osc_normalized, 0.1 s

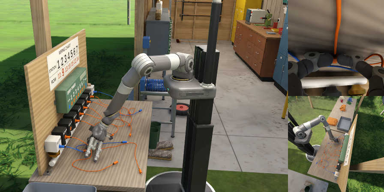R 683 183 9, 56 19 -80, -17 98 11, 6, tips 0 -18 158, 30 121 160, 0 12 160, -30 119 162. Base. Camera 589 1739 1005, -15 -91 -38, -99 15 3

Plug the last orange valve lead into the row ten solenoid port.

[-0.001, 0.001, 0.017, 0.000, 0.000, 0.000, 1.00, 0.000, 0.006, -0.003, 0.000, -0.013, 0.009, 0.000, -0.007, -0.003, 0.000, -0.015, 0.010, 0.000, 0.000, 0.000]
